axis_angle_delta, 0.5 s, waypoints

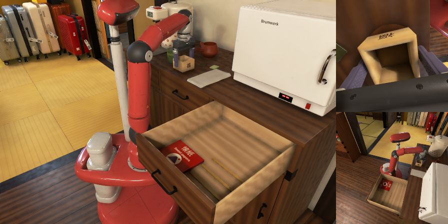R 230 341 193, 0 0 -100, -71 -70 0, 92. Camera 326 -839 655, -13 82 -55, 99 14 -2

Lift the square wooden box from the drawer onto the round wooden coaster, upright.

position: 0.0 0.0 1.9; gripper: 11.0
